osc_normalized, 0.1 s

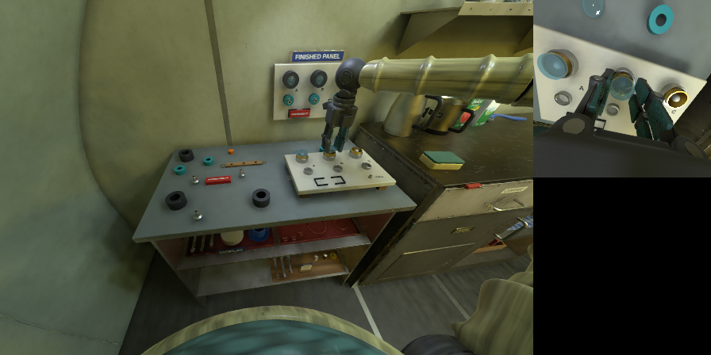R 683 -335 102, 0 0 -100, 0 -100 0, 37. Base. Head -8 40. Camera 134 -13 438, 76 -11 -64, -14 -99 0

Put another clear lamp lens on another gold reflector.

[-0.005, -0.003, -0.015, 0.000, 0.000, 0.000, 0.39, 0.000, 0.000, 0.000, 0.000, 0.000]
